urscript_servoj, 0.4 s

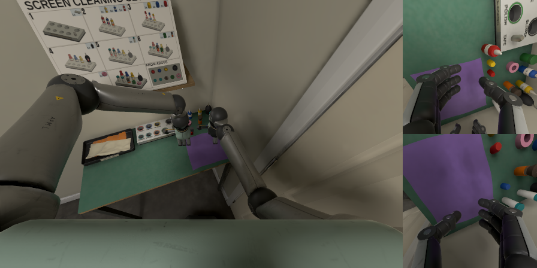R joints 19 -3 -23 87 4 -94 15, 594 -70 108, 22 1 -98, 97 6 22, 32, tips 0 -26 145, 23 24 147, 0 24 147, -23 24 146. L joints 87 18 -118 86 -57 -13 -18, 580 94 108, 22 1 -97, 97 6 22, 34, tips 0 26 145, 23 -25 146, 0 -25 146, -23 -25 146. Torso joints 867. Base. Head 0 54. Camera 128 1 784, 58 0 -81, 0 -100 0
servoj([0.3374, -0.0484, -0.3972, 1.5270, 0.0773, -1.6447, 0.2599]) # right
rq_move(190) # right
set_thumb([0.000, -0.026, 0.145]) # right
set_index([0.023, 0.024, 0.147]) # right
set_middle([0.000, 0.024, 0.147]) # right
set_ring([-0.023, 0.024, 0.146]) # right
servoj([1.5231, 0.3101, -2.0603, 1.5077, -0.9927, -0.2320, -0.3155]) # left
rq_move(187) # left
set_thumb([0.000, 0.026, 0.145]) # left
set_index([0.023, -0.025, 0.146]) # left
set_middle([0.000, -0.025, 0.146]) # left
set_ring([-0.023, -0.025, 0.146]) # left
set_torso([0.867])
set_base([0.000, 0.000, 0.0000])
set_head([0.0013, 0.9482])

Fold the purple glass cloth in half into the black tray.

servoj([0.3807, -0.0968, -0.2642, 1.3838, -0.0216, -1.6669, 0.0908]) # right
rq_move(167) # right
set_thumb([0.000, -0.031, 0.145]) # right
set_index([0.023, 0.030, 0.147]) # right
set_middle([0.000, 0.030, 0.147]) # right
set_ring([-0.023, 0.030, 0.146]) # right
servoj([1.4471, 0.2245, -2.0175, 1.3666, -1.0551, -0.1338, -0.2033]) # left
rq_move(168) # left
set_thumb([0.000, 0.031, 0.145]) # left
set_index([0.023, -0.030, 0.146]) # left
set_middle([0.000, -0.030, 0.146]) # left
set_ring([-0.023, -0.030, 0.146]) # left
set_base([0.000, 0.000, -0.0003])
